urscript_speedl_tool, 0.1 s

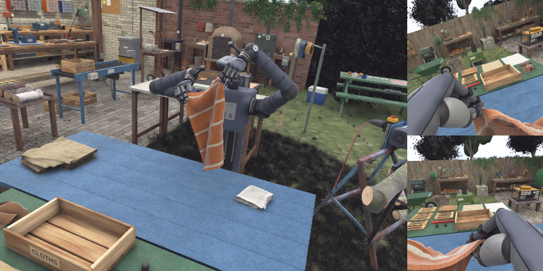R -49 415 1476, 27 69 -67, -72 -31 -62, 0, tips 15 40 124, 21 51 126, 4 47 126, -13 47 122, -28 49 109. L 115 289 1421, -46 88 -11, 32 28 91, 0, tips 14 -45 124, 22 -56 127, 4 -42 123, -12 -47 122, -27 -49 109. Base. Camera 1621, 3 38 93, 100 -9 0

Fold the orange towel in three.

speedl(in_tool([0.005, -0.019, -0.107, 0.04, -0.43, -0.32]), a=5) # right
rq_move(255) # right
set_thumb([0.000, 0.000, 0.000]) # right
set_index([0.000, 0.000, 0.000]) # right
set_middle([0.000, 0.000, 0.000]) # right
set_ring([0.000, 0.000, 0.000]) # right
set_little([0.000, 0.000, 0.000]) # right
speedl(in_tool([-0.009, 0.055, -0.011, -0.07, 0.35, 0.00]), a=5) # left
rq_move(254) # left
set_thumb([0.000, 0.000, 0.000]) # left
set_index([0.000, 0.000, 0.000]) # left
set_middle([0.000, 0.000, 0.000]) # left
set_ring([0.000, 0.000, 0.000]) # left
set_little([0.000, 0.000, 0.000]) # left
set_base([0.000, 0.000, 0.00])
